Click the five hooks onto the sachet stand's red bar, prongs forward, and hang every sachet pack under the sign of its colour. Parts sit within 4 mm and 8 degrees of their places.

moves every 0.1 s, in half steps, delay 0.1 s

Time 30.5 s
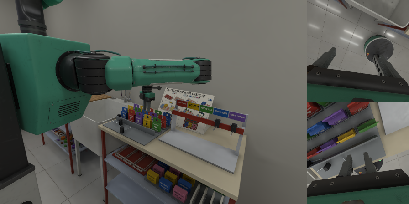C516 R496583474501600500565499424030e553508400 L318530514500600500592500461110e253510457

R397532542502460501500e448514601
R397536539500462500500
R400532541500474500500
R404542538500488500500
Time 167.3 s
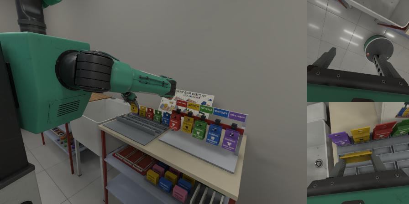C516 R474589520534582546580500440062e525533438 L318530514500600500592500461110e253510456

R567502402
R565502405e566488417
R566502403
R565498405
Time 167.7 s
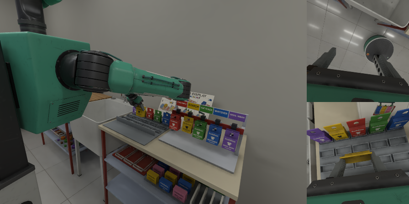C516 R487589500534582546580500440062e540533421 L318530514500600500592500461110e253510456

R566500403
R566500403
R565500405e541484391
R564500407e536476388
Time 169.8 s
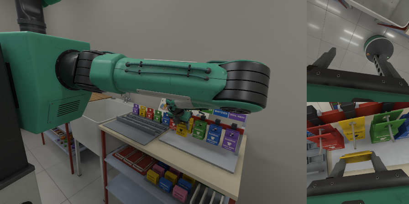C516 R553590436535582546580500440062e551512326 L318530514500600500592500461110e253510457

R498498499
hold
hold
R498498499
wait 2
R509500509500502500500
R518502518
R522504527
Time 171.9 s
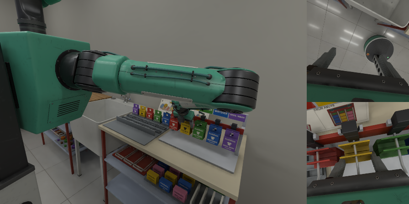C516 R562593448535582545579500439067e555516337 L318530514500600500592500461110e253510456

hold
R495490493
R488472485
R478452473
R469434464
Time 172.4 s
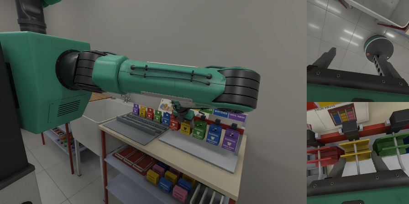C516 R561590447535582545579500439067e554515335 L318530514500600500592500461110e253510456

R458434476500500500503
R451448504
R442468538
R437488564
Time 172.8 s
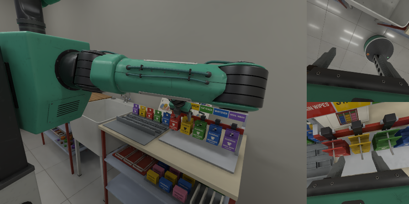C516 R553578443535582545579500439070e553512330 L318530514500600500592500461110e253510456

R434498580500498500500e530520608
R434500585e524518618
R436498584e517518619
R434502583500498500500e509520622
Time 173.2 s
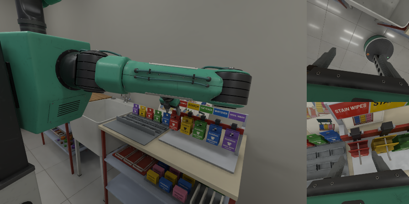C516 R540577459535582545580500440070e558516350 L318530515500600500592500461110e253510457

R445512584e502518618
R463526589
R485544589
R507554582502498501500
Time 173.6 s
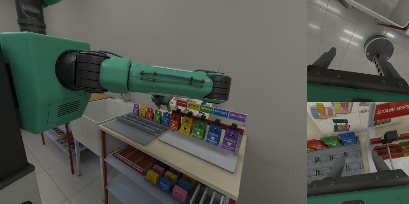C516 R529580477535582546580499440070e558521374 L318530514500600500592500461110e253510456

R518552566
R519540546
R512524524
hold
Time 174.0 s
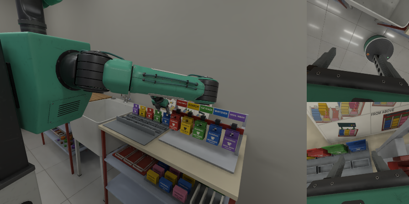C516 R531590492534582546581500441070e556526387 L318530515500600500592500461110e253510456

hold
R502498496
hold
hold
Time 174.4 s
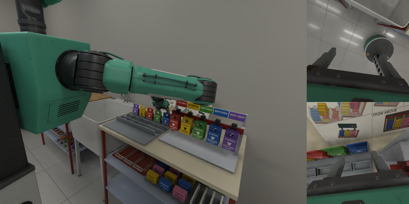C516 R532592493534582546581500441070e555527388 L318530514500600500592500461110e253510456

hold
hold
R502498496
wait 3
R505514507
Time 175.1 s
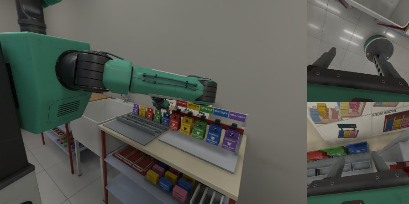C516 R532592493534582546581500441070e555527387 L318530514500600500592500461110e253510456

R512528515e494506520
R516538522
R518536523
R515538519500502500500
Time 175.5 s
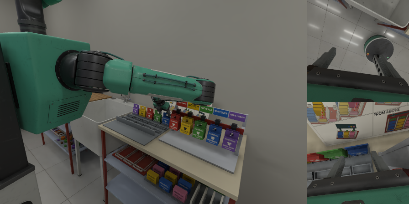C516 R534597496534582546581500441070e555528390 L318530514500600500592500461110e253510456

R514532516
R511528514
R511524513
R508514506
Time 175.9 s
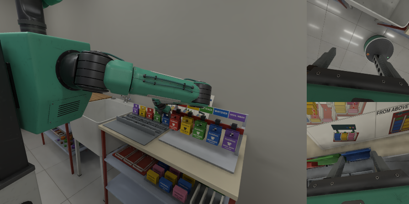C516 R537604500534582546580500440070e553532394 L318530514500600500592500461110e253510456

hold
hold
R499498497500500500497
R499498497500500500496
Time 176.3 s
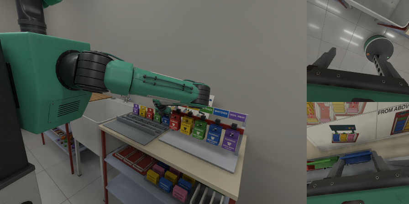C516 R538606502534582546580500440070e553533394 L318530514500600500592500461110e253510456

hold
R501498498500500500497
hold
R501498498500500500497
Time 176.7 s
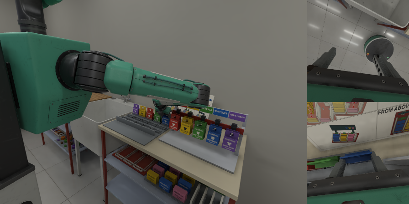C516 R538606502534582546580500440063e553533394 L318530514500600500592500461110e253510456

hold
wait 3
R499478497
R497454494
R492430485e510468485
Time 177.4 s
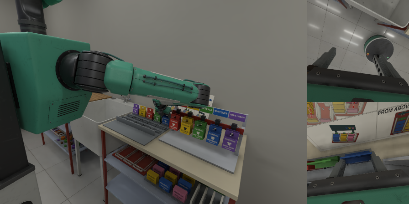C516 R538606502534582546580500440061e553532394 L318530514500600500592500461110e253510456

R484420469e513464475
R472436445e514470464
R456466423
R449488408
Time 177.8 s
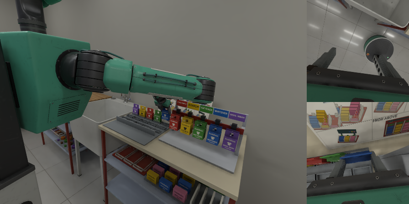C516 R534591496534582546580500440061e555526389 L318530514500600500592500461110e253510456

R444496399
R446500395e508496446
R450502393
R476502391
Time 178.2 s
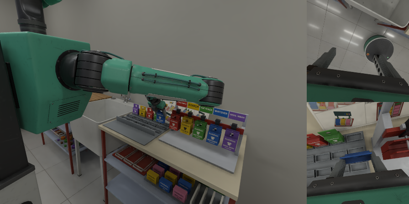C516 R523589476534582546580500440061e558525377 L318530514500600500592500461110e253510456

R509502392
R550500404
R578500419
R592500426500502500500
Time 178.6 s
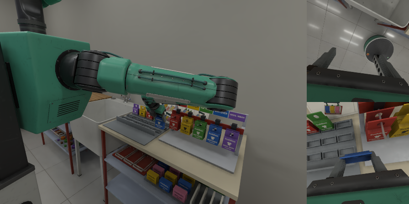C516 R524589455535582546580500440061e558522356 L318530514500600500592500461110e253510456

R598500429
R596500432
R597500431
R597498431
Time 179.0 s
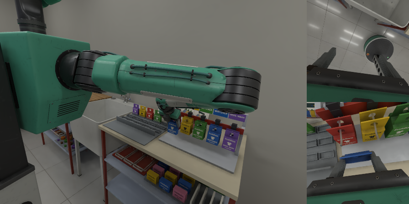C516 R544590440535582546580500440061e553514332 L318530514500600500592500461110e253510456

R596498432e465476423
R596498432500502500500
R596498432
R594500432
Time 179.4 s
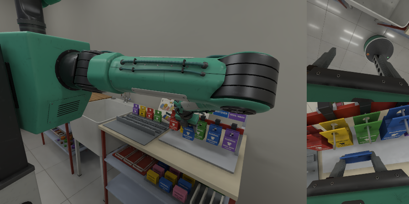C516 R564589426535582546580500439061e546508316 L318530514500600500592500461110e253510457

R592498435
R571498449
R550498465
R524498481
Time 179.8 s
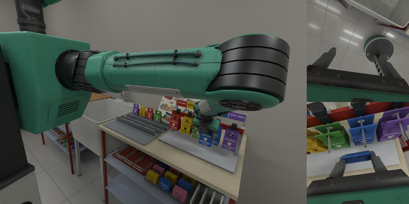C516 R581590414535582545579500439061e541504308 L318530514500600500592500461110e253510457

hold
hold
R498498499
hold
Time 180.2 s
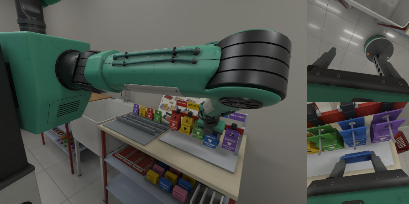C516 R586590411535582545579499439061e540503308 L318530514500600500592500461110e253510457

hold
hold
R496498498
hold
R498498499
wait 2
R507496508
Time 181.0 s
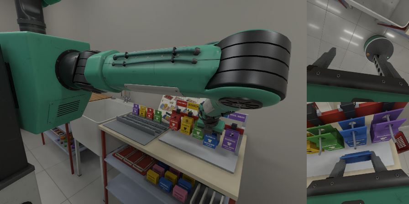C516 R585590411535582545579499439061e540503308 L318530514500600500592500461110e253510457

R517498520502500501500
R520502526
R520506526
R516510522
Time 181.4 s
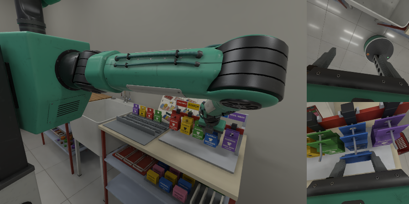C516 R588590415535582546579500439061e542504311 L318530514500600500592500461110e253510457

R513510514
R506506505
hold
hold
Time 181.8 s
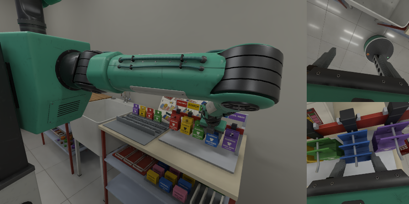C516 R591592418535582546579500439061e545506315 L318530514500600500592500461110e253510457

hold
hold
R498498499500500500506
hold
hold
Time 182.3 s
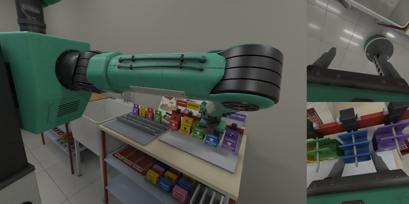C516 R591592418535582545579500439067e545506315 L318530514500600500592500461110e253510457

hold
R497496496
R491480486
R482458477e480492469
R470436466e468486454
R458426467500500500503e461486448
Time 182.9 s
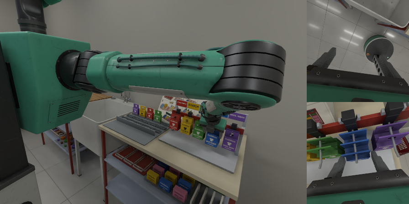C516 R590588416535582545579500439067e543505311 L318530514500600500592500461110e253510457

R446440495e478490473
R439462531e503506504
R431484563
R427496579
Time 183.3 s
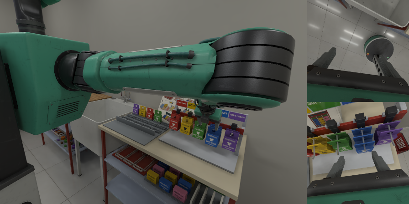C516 R579576415535582545579500439070e538503305 L318530514500600500592500461110e253510457

R425502585
R423498584
R423498584500498500500
R425500585
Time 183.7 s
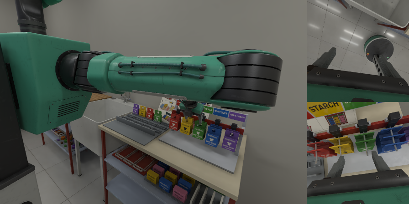C516 R564576433535582545579500439070e547508318 L318530514500600500592500461110e253510457

R424500587
R424500587
R425500585e531530615
R425500583e523528616
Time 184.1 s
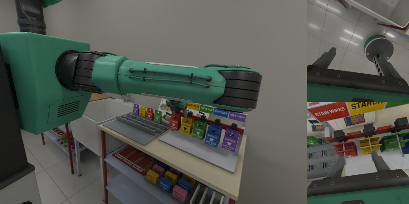C516 R548577451534582545580500439070e555516338 L318530514500600500592500461110e253510457

R425498585501498498500e516528621
R425502585e508530624
R431508590500498500500e499528628
R440518595e491530626
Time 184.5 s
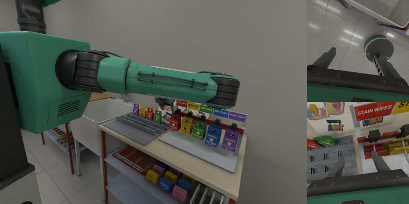C516 R533577469535582546580500440070e559521363 L318530514500600500592500461110e253510456

R452528597e484528618
R459536596
R465542594
R467544586
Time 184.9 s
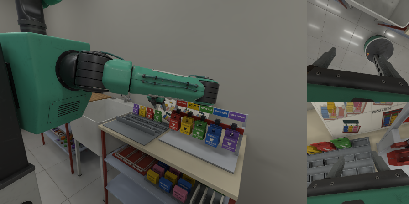C516 R522583490534582546580500440070e555527388 L318530515500600500592500461110e253510457

R472538567502498501500
R480526544
R489514521
hold
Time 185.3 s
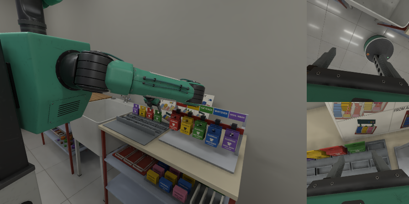C516 R516591505534582546581500441070e549533403 L318530515500600500592500461110e253510456

hold
hold
hold
hold
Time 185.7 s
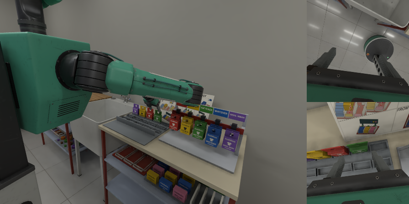C516 R515592506534582546581500441070e549534404 L318530514500600500592500461110e253510456

R504498497
R505498496
hold
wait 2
R506512505
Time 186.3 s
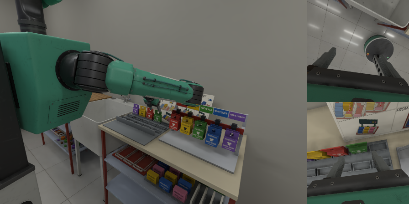C516 R516592505534582546581500441070e549534404 L318530514500600500592500461110e253510456

R513528514
R517540520
R516540522
R515536519e489510517
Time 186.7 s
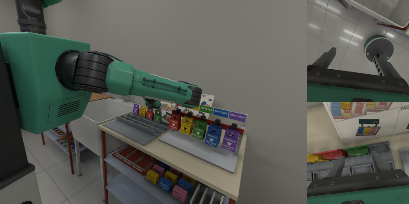C516 R518598509534582546581500441070e548536405 L318530514500600500592500461110e253510456

R514532516
R513528514
R510524512
R508514506501502498500
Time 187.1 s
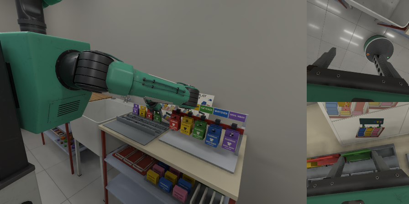C516 R521605513534582546581500441070e546538407 L318530514500600500592500461110e253510456

hold
hold
R499498497500500500497
R501498498500500500496
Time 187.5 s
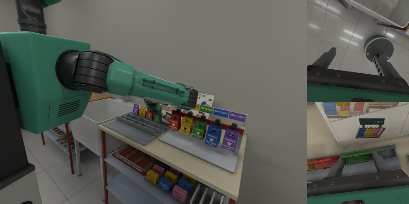C516 R522606513535582546580500440070e545539408 L318530514500600500592500461110e253510456

hold
R501498498500500500497
hold
R500498496502500501497
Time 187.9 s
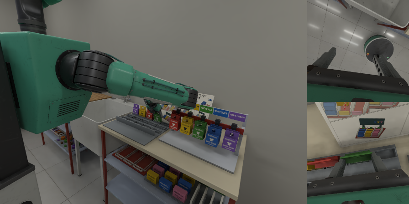C516 R522606513535582546580499440064e545539408 L318530514500600500592500461110e253510456

hold
hold
R501498498
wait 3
R500476496
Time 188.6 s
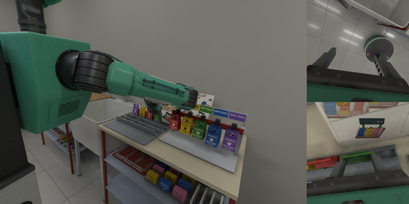C516 R522606513534582546580500440062e545539408 L318530514500600500592500461110e253510456

R499454493
R499428484500500500500
R497422467
R492436437e525468461
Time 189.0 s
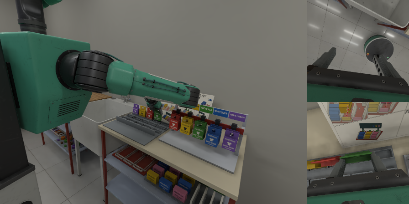C516 R521598512534582546580500440062e547536407 L318530515500600500592500461110e253510456

R490466411e528478442
R488488392e528486429
R486496384
R485500382
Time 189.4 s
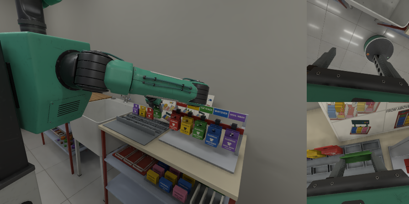C516 R519589496534582546580500440062e553531395 L318530514500600500592500461110e253510456

R485502382
R495502383
R509502383e511480400
R535502390500502500500e509466387
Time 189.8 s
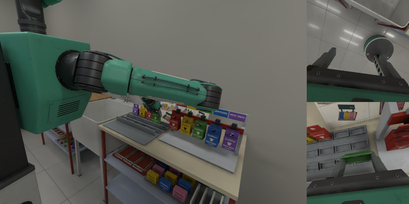C516 R517589472534582547580500440062e557530377 L318530514500600500592500461110e253510456

R559502400
R580502415
R591500428
R600500433
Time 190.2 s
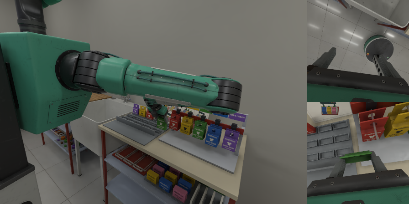C516 R527589452535581546580500440062e558522351 L318530514500600500592500461110e253510456

R598498433
R596498432500502500500
R596498432
R595500434
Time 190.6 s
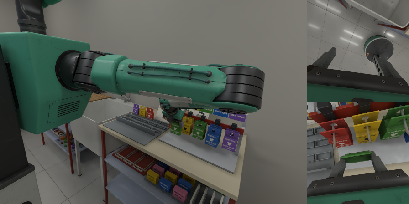C516 R548589438535582546580500440062e552513329 L318530514500600500592500461110e253510457

R591498437
R573498450
R550498465e485490477
R525498482e492498485
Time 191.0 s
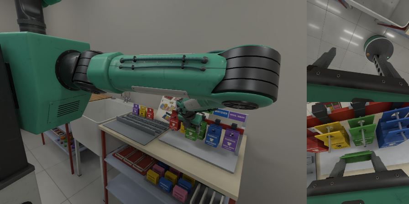C516 R566589426535582546579500439062e546506316 L318530514500600500592500461110e253510457

hold
hold
hold
hold
hold
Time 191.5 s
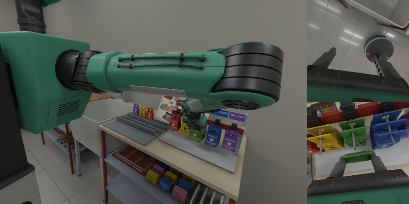C516 R570589424535582546579500439062e545505314 L318530514500600500592500461110e253510457

R496498498
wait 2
R498498499
hold
R500498500
R507500508
